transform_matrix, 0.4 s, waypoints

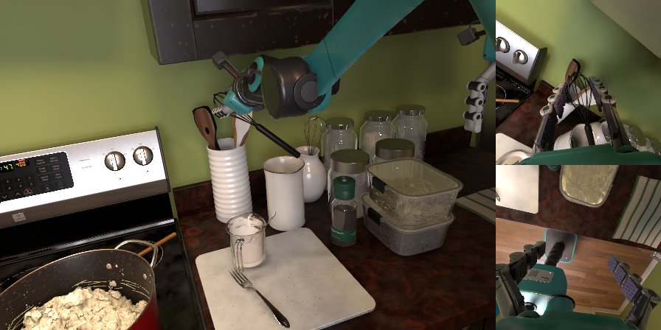R 479 -186 342, 0 0 -100, 0 -100 0, 116. L 854 211 373, 94 12 -32, 31 -68 66, 44. Camera 49 390 554, 89 -24 -39, -30 -95 -9
right matrix: 1.000 0.000 -0.002 0.479 0.000 -1.000 0.000 -0.186 -0.002 0.000 -1.000 0.342; gripper: 0.116
left matrix: 0.137 0.314 0.940 0.854 0.718 -0.685 0.124 0.211 0.682 0.658 -0.319 0.373; gripper: 0.044

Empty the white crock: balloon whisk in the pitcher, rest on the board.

right matrix: 1.000 0.000 -0.001 0.479 0.000 -1.000 0.000 -0.186 -0.001 0.000 -1.000 0.342
left matrix: 0.376 0.424 0.824 0.827 0.682 -0.728 0.064 0.195 0.627 0.538 -0.563 0.319; gripper: 0.034
